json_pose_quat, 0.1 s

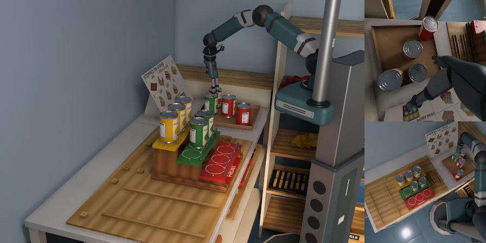R 701 7 188, 55 -23 -80, -74 31 -60, 96, tips 20 -13 123, 26 141 99, 4 145 110. Base. Camera -896 1641 969, 68 -61 -41, -67 -75 1
{"arm": {"position": [0.701, 0.007, 0.188], "rotation": [0.172, -0.527, 0.790, -0.262], "gripper": 0.096, "thumb": [0.020, -0.013, 0.123], "index": [0.026, 0.141, 0.099], "middle": [0.004, 0.145, 0.110]}, "base": [0.000, 0.000, 0.000]}

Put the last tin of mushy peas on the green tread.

{"arm": {"position": [0.709, -0.001, 0.184], "rotation": [0.176, -0.530, 0.787, -0.265], "index": [0.026, 0.141, 0.100]}}
